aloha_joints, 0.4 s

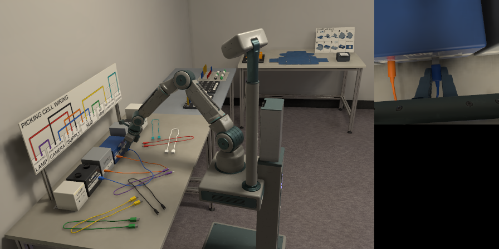R joints 20 37 25 101 -30 20 18, 680 0 49, 45 6 -89, 9 -100 -2, 15. Torso joints 483. Base. Camera -282 1405 980, 34 -83 -44, -94 -34 -8
[0.345, 0.654, 0.431, 1.759, -0.521, 0.342, 0.310, 0.13, 0.483, 0.000, 0.000, 0.000]

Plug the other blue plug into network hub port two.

[0.332, 0.693, 0.432, 1.689, -0.518, 0.376, 0.299, 0.00, 0.483, 0.000, 0.000, 0.000]
